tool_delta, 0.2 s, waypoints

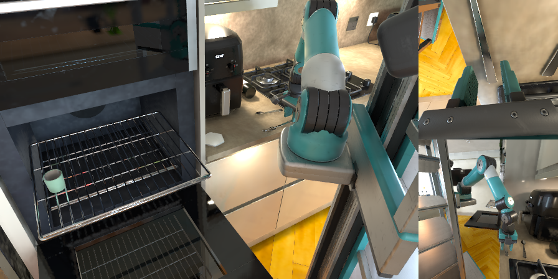R 358 671 1105, 0 100 0, -52 0 85, 37. Camera 704, 0 59 81, 100 0 0

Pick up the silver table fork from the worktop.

R501500512500500500500
